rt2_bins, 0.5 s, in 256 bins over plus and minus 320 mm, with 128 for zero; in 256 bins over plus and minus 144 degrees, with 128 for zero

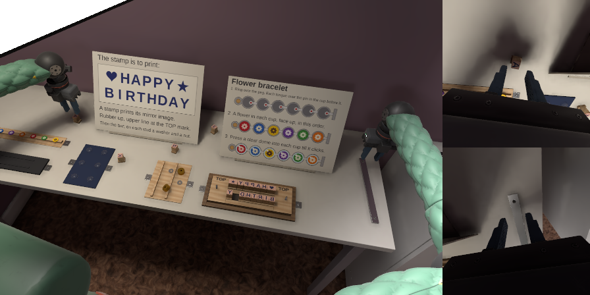R 841 -666 867, 0 0 -100, 12 -99 0, 36. L 771 474 871, -1 0 -100, -6 -100 0, 36. Camera 58 -281 1724, 62 13 -78, 24 -97 3

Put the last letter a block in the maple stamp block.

0 128 128 128 128 128 128 172 128 129 128 128 128 128 172
